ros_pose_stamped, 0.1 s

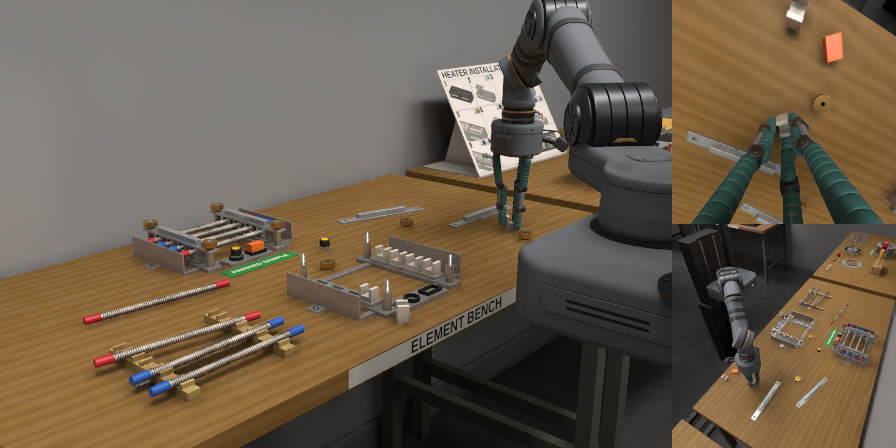R 519 -436 23, 0 1 -100, -92 39 0, 22. Base. Camera -299 936 487, 66 -69 -29, -72 -69 -1
pose: {position: {x: 0.5191, y: -0.4360, z: 0.0232}, orientation: {x: -0.552, y: 0.834, z: 0.003, w: 0.003}}
gripper: {position: 0.0221}
base: {forward: 0.0000, left: 0.0000, turn_left: 0.000}

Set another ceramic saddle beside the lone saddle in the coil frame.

pose: {position: {x: 0.5197, y: -0.4347, z: 0.0572}, orientation: {x: -0.551, y: 0.835, z: 0.002, w: 0.003}}
gripper: {position: 0.0132}
base: {forward: 0.0000, left: 0.0001, turn_left: 0.000}
